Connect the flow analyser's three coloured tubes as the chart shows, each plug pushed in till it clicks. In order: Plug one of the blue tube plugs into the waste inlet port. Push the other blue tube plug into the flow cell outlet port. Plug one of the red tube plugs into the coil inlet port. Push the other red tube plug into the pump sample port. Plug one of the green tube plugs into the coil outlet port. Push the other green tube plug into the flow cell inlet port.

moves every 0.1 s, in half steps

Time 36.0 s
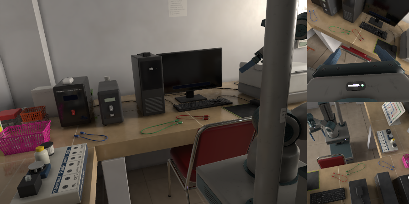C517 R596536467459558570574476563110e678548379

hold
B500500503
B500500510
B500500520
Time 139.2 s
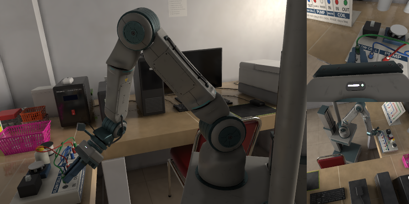C517 R420605392432554450440500580011e491495395

R497504499494500507500
R497506499494500507500
R497506499495500504500
hold
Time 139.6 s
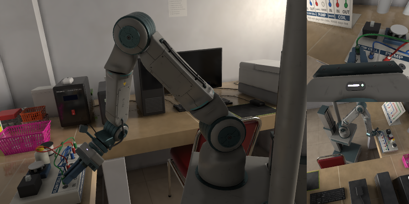C517 R419606391430549448440500580011e488497396

hold
hold
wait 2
R499504498
R499510498
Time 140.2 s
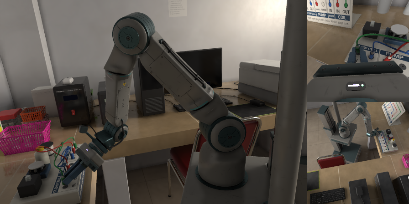C517 R419607391430549448440500580011e488498396

R499516498
R501518497
R499522498
R499526498
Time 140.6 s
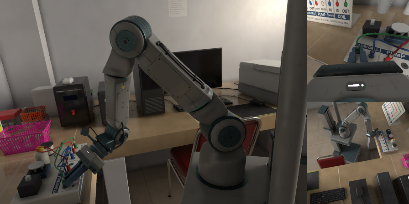C517 R419609391430548448440500580011e485500396

R499524498
hold
hold
R499512498
R499506498
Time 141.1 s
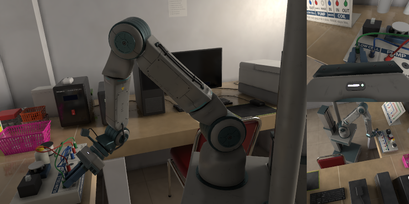C517 R419609391430548448440500580011e484500396

R499500498
R499496498
hold
hold
hold
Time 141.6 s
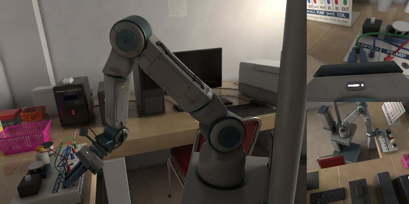C517 R419609391430550448440500580011e486499396

R499496498499500503513
hold
R502498499
hold
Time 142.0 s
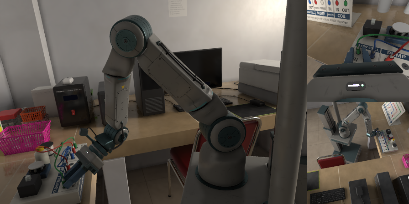C517 R419608391430549448440500580024e486499396

R508490507
R521474517
R534454526504500494507
R540436530509500487500
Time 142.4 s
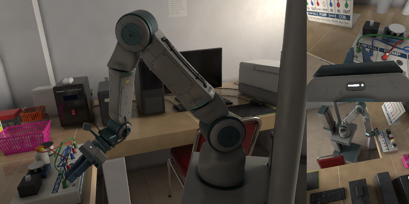C517 R423603394431550449440500580031e492494397

R542424529515498480509
R541418527521498473500
R538420529522500470507
R534426526521500473500
